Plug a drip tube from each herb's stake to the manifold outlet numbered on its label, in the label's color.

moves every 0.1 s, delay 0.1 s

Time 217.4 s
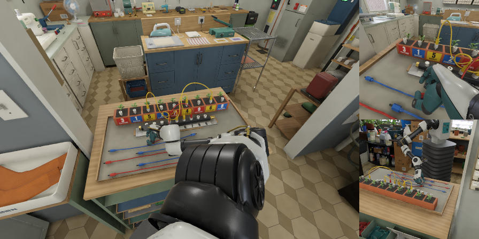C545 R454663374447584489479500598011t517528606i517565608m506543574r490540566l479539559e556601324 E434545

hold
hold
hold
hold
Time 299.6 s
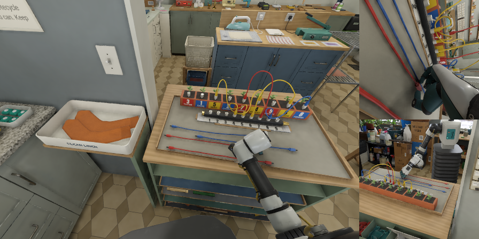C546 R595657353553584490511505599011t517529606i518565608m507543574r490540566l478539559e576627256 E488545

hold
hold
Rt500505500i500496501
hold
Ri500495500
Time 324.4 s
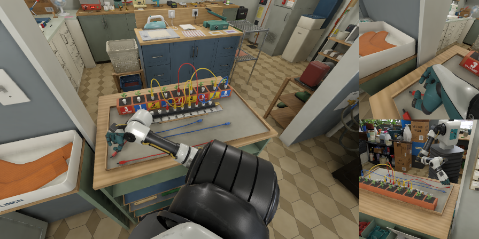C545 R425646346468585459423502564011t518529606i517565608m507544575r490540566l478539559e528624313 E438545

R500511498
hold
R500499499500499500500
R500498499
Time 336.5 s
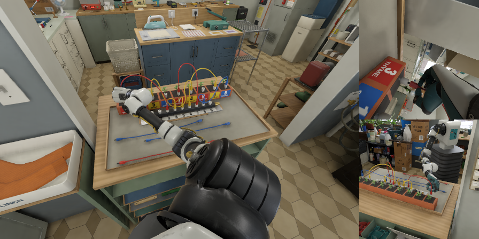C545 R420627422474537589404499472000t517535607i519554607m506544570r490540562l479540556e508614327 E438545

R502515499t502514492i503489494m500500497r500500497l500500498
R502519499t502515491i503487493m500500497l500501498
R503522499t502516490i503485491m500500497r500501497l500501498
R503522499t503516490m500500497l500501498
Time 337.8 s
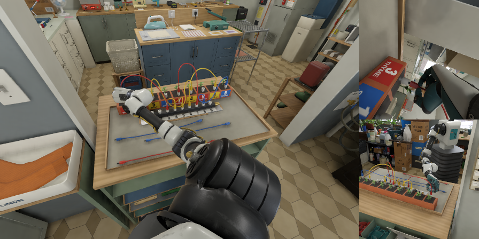C545 R420627422474537589404498472000t517536607i519555608m506545563r490543556l478542551e508614327 E438545

R502513498
R502516498
R502519498
R503520499
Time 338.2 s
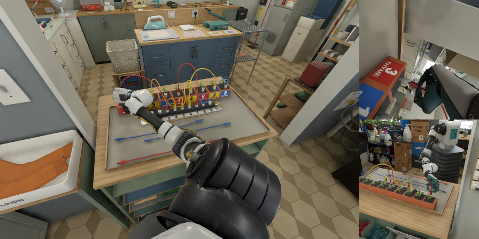C545 R420627423473535590404498472000t517536607i519555608m506545563r490543556l478542551e508614328 E438545

R503522499
hold
hold
hold
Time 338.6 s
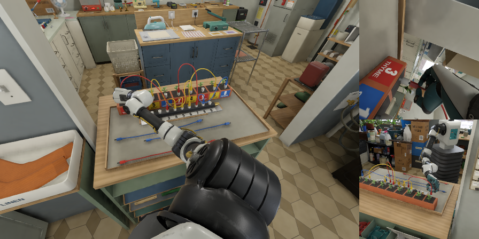C545 R420627423473535590404497472000t517536607i519555608m506545563r490543556l478542551e507614328 E438545

R503523498
R504524498
hold
hold
hold
R504525498
hold
R504526498
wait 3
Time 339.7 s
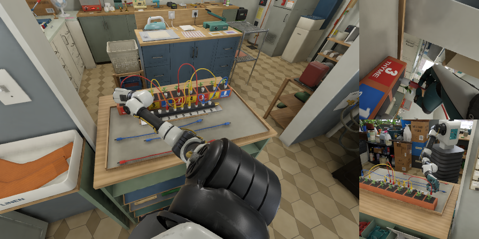C545 R420627423473534590404497472000t517536607i519555608m506545563r490543556l478542551e508614328 E438545

R504526498
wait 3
R503520498
R502514498
R501506500
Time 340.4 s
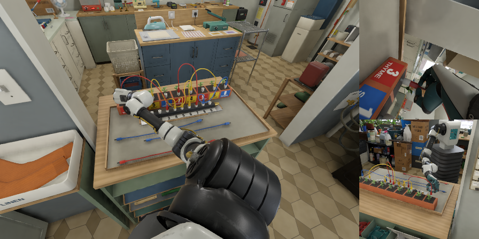C545 R420628423473536589404498472000t517536607i519555608m506545563r490543556l478542551e508614328 E438545

R500501500
hold
R500501499
hold
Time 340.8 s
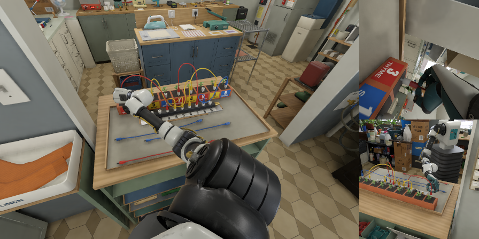C545 R421628422474537589404499473000t518536607i519555608m506545563r490543556l478542551e508614327 E438545

hold
R500500499t502515491i503486492m500500501r500500501
R500499499t501507495i501495496m500499505r500499502l501498502
R500498499t500498498i499504499m500500507r500499505l500499504
Rt500495500i499508500m500500509r500498505l500498505
R500496498t500495500i499509501m500500506
R500495498i499507501m500499504r500500502l500500502
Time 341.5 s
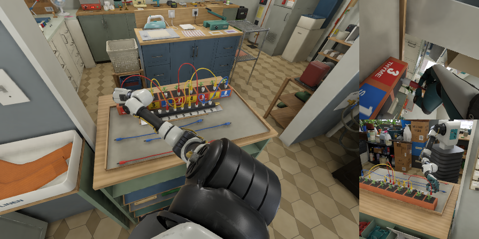C546 R421628422474537589404499472000t518535606i519556606m506544568r490542559l478540554e509614327 E438545

R500495498i500502500m500500502r500500502l501500502
Ri500499500r500500502
Rr500500502
Rr500500502l500500502
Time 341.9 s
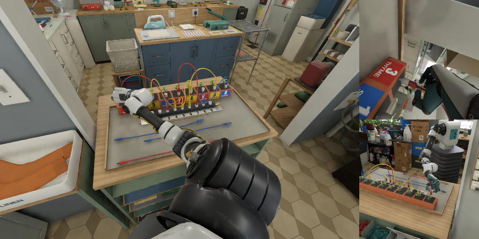C546 R421627421474537589404499472008t518531606i518563608m506544574r490541564l479539558e509614327 E438545

hold
Rr500499501
Rr500499501
R501499498
R502501498
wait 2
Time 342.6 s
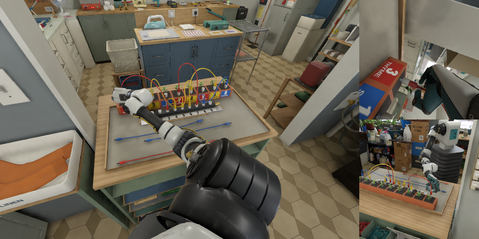C546 R421628421474537589404499472008t518531606i518563608m506544574r490540566l478539560e509614327 E438545

hold
Rt500505500i500495500
hold
Ri501495500
Rt500502500i501495500
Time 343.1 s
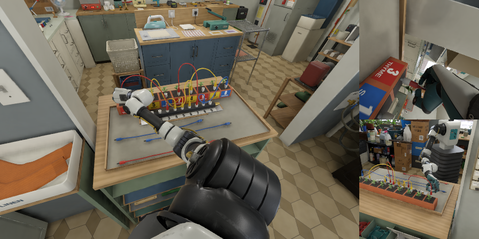C546 R421628421474537589404499472002t518534606i518560608m506544574r490540566l478539560e509614327 E438545

Ri501495500
Rt500496500i500497500
Rt501503497i501494497m500500499r500500499l501500499
Rt501511494i502489493m500500497r500500497l501500497
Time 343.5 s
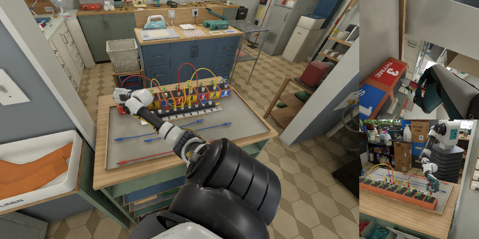C546 R421628421474537589404499472000t518535607i519556609m506544574r490540566l478539560e509614327 E438545

R501499499t502516491i503486490
Ri503486491m500500497r500500497l501500497
R501500498m500500497r500500497l500500498
R500504498t502514493m500500497l500500498
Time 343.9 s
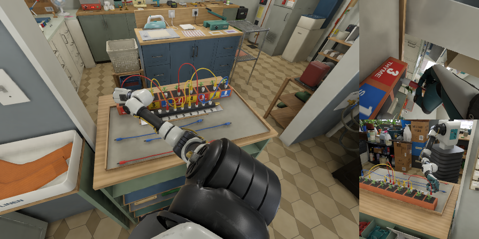C546 R421628422474537589404499472000t518537605i519554607m507544571r490540563l479539557e509614327 E438545

R501507498m500500497r500500497l500500498
R501510498t502514492m500500497l500501498
R501512499t502514492i503485490m500500497r500501497l500501498
R501512499
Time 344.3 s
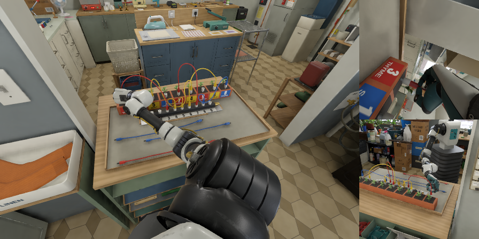C545 R421628422474536590404499472000t517538605i519554608m507544567r490540559l479540554e508614327 E438545

R501510499m500500497l500501498
R501507499r499501498
R501505499
R501504499m500501499r500501499l500501499
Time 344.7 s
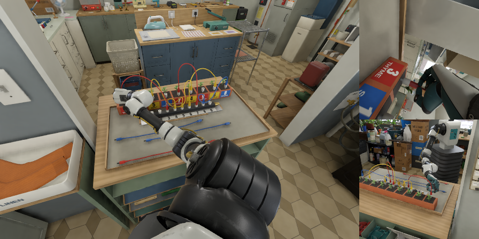C545 R421628422474536589404498472000t517538605i519554608m507544564r490541557l478541552e508614327 E438545

R501503498
Rr500502499
hold
hold
R501500499t502512493i503487491m500500501r500500501l500500501
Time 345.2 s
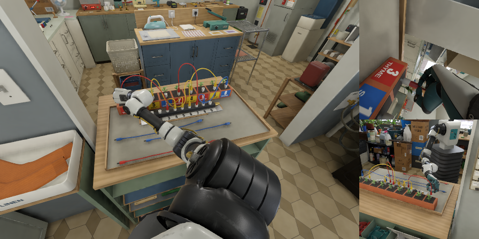C545 R421628422474537589404499472000t517538605i519554608m507545563r490543556l478542551e509614327 E438545

R501497499t501504497i501496496m500499505r500500503l501498502
Rt500495500i499507499m500498506r500498507l501497507
R501496497t500491502i499511500m499499509r500497508l501498507
R502495491t500490503i498511501r500498506
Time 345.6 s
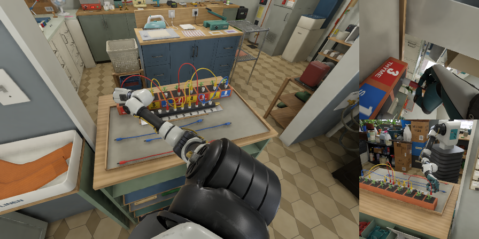C546 R421628421474538589404499472000t518537605i519556607m507544567r490542559l479540554e509614327 E438545

R504494484t500494501i499506501m500500505r500499503
R507494476t500498499i500501500r500500502l500500502
R509493468500500501500t500500499m500500501
R511493460497502502500l500500501
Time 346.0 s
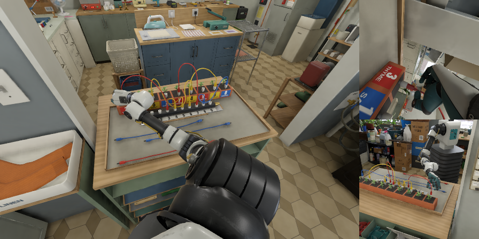C546 R423626415474537589404499472011t518528607i517566608m506543574r490540565l479539559e514616325 E438545

R512493454493504503500
R511495456487509507500
R509499461482513510500
R507502465479514511500
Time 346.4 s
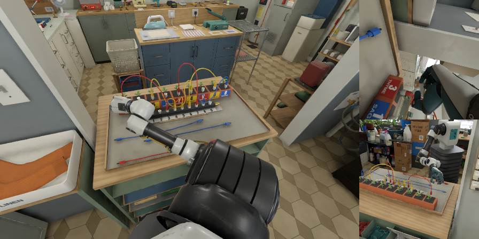C545 R428625395479548585402488483011t518528606i518565608m506543574r490540566l478539560e525621318 E438545

R506504469478514511500
R505505471478515511500
R505506472478515511500
R504506473478515512500
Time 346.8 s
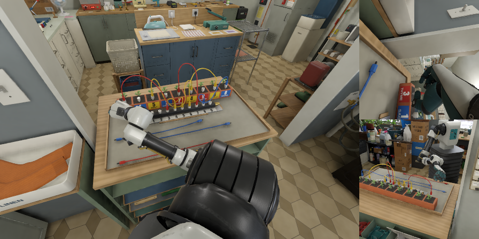C545 R431628383486568572404472507011t518528606i518565608m506543574r490540566l478539560e526625311 E438545

R504507474479514511500
R504508475479514511500
R504507476478515511500
R504507476478515511500
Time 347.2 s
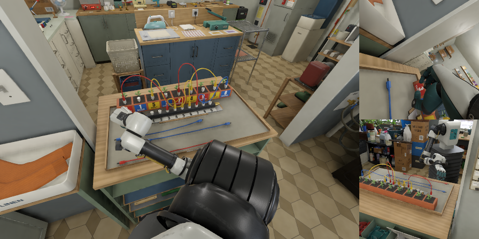C545 R433632371485586549415464538011t518528606i518565608m506543574r490540566l478539560e526629304 E438545

R503508474479514511500
R504508474479514511500
R504508474478514511500
R504508473478514511500
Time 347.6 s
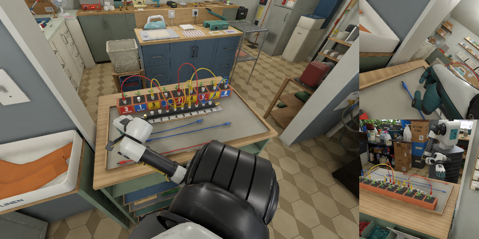C545 R435637358477595520435469570011t518528606i518565608m506543574r490540566l478539560e526631298 E438545

R504508473479514511500
R505510471478515511500
R504511470479514511500
R504515469480513510500
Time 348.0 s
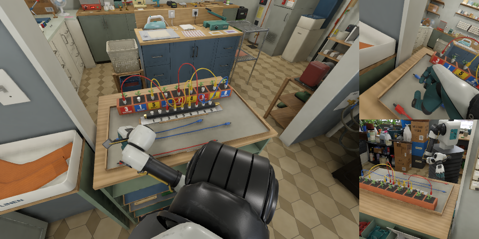C545 R437641345462592495457487589011t518528606i518565608m506543574r490540566l478539560e529633290 E438545

R504518472481512509500
R503520481487508506500
R501519491493504503500
R500512497
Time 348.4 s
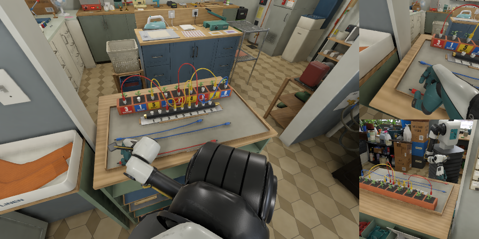C545 R438649335450585481471504596011t518528606i518565608m506543574r490540566l478539560e532634279 E438545

hold
hold
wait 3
R498499500
R497499501
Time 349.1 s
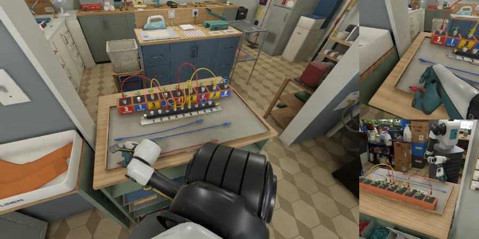C545 R438651335449584480472505596011t518528606i518565608m506543574r490540566l478539560e533634277 E438545

R498499500
hold
hold
R497507498500501501500
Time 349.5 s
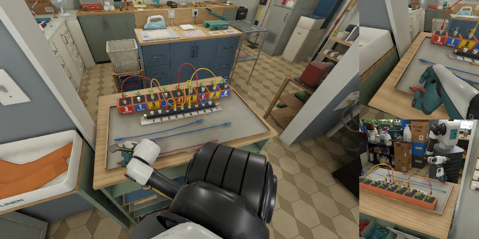C545 R438651335449584480472505596011t518528606i518565608m506543574r490540566l478539560e533634277 E438545

R495515496500502501500
R496516496
R498512498
R499508499500500501500
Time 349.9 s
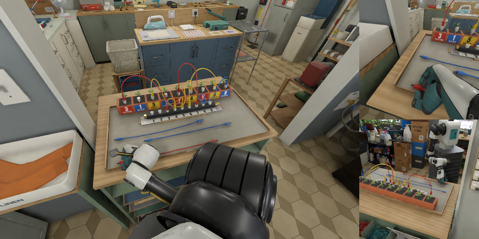C545 R436656334448584481473505596011t518528606i518565608m506543574r490540566l478539560e531635273 E438545

R499506500
R499503500
hold
hold
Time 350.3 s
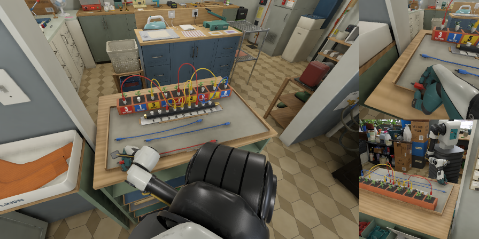C545 R436659335448583482473504596011t518528606i518565608m506543574r490540566l479539560e532635273 E438545

Rt500505500i500495500
hold
Ri500495500
Rt500502500i501495500
Ri501495500
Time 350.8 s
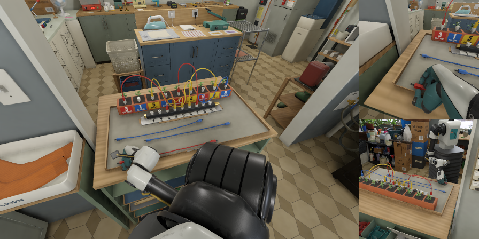C545 R436659335448583482473504596005t518533606i518562608m506543574r490540565l479539560e532635273 E438545

Rt500498500i500499500
Rt501507496i502491495m500500498r500501499l500500499
Rt502517491i503484490m500500497r500500497l501500497
Rt503522487i504479486m500500497
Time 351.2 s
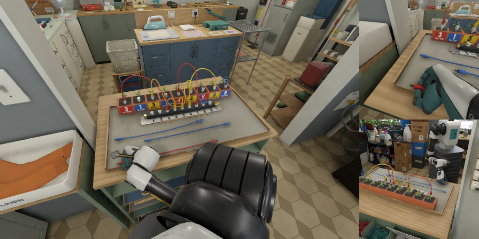C545 R436659335448583482473504596004t517532606i518559608m506543574r490540565l479539560e532635273 E438545

Rt503522486m500500497r500500497
R500500498m500500497r500500497l501500497
R500497497t502522486m500500497
R499493498m500500497r500500497
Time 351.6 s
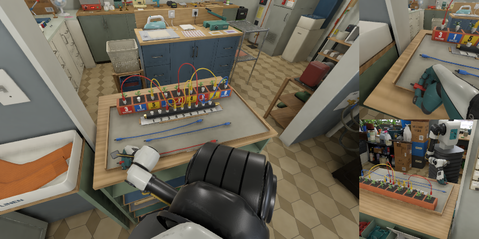C545 R436659335448583482473504596001t518534606i519557607m506543570r490540562l479539556e532635273 E438545

R499489499t502520487i504482488m500500497r500500497l500500498
R499487500t501516490i503485491m500500497l500500498
R499487499t501511493i502489494m500500497r500501497l500500498
R499486499t501510494i502491495m500500497l500501498
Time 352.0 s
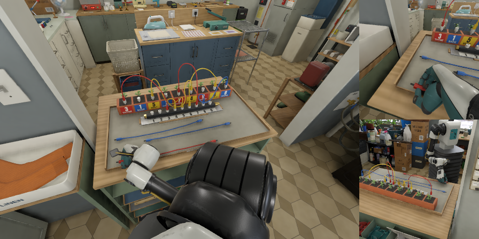C545 R436655334448583481473505596001t518535607i519557607m506543566r490540559l479539553e532635274 E438545

R499487499m500501498
R499491499r499501499
R500496499
Rm500501500r500502499l500501499
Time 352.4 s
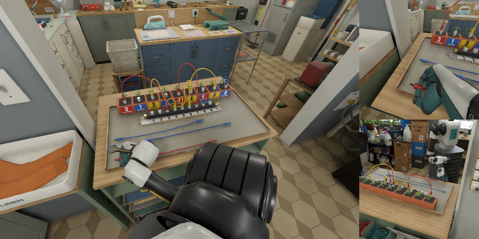C545 R436651334448583481473505596001t518534607i519557607m506544563r490541557l479540552e531635275 E438545

hold
hold
hold
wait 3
R501487505506496497500
